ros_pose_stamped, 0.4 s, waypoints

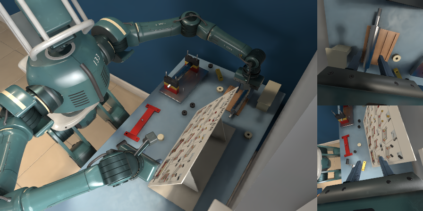R 458 -90 278, -7 57 -82, 100 5 -5, 50. L 547 467 78, -1 1 -100, -100 1 1, 48. Base. Camera 698 -301 950, -40 45 -80, 81 59 -7
right_pose: {position: {x: 0.4576, y: -0.0904, z: 0.2781}, orientation: {x: -0.665, y: -0.685, z: -0.188, w: 0.232}}
right_gripper: {position: 0.0503}
left_pose: {position: {x: 0.5472, y: 0.4674, z: 0.0775}, orientation: {x: 0.703, y: -0.711, z: -0.006, w: 0.001}}
left_gripper: {position: 0.0480}
base: {forward: 0.0000, left: 0.0000, turn_left: 0.000}

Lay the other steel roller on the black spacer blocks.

left_pose: {position: {x: 0.5469, y: 0.4649, z: 0.0299}, orientation: {x: 0.706, y: -0.708, z: -0.004, w: -0.001}}
base: {forward: -0.0001, left: 0.0001, turn_left: 0.000}
